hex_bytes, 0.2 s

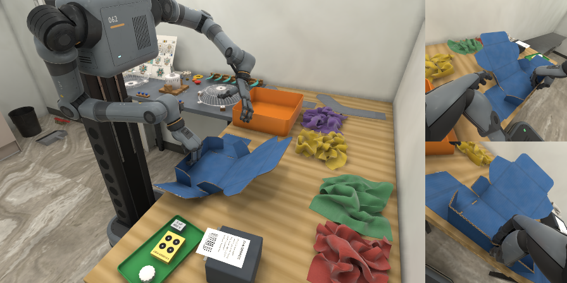R -107 591 780, -15 99 7, 86 17 -47, 0, tips 17 38 123, 24 52 123, 6 52 124, -13 52 120. L 48 494 979, -65 73 -21, -56 -27 78, 96, tips 17 37 106, 32 -130 106, 6 -131 108, -21 -131 104. Base. Camera 639, -2 55 83, 100 4 0

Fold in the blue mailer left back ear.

800800800800800800FFF80080080080080080080080080080080080080873A8128879356DD000800800800800800800800800800800800800800800800
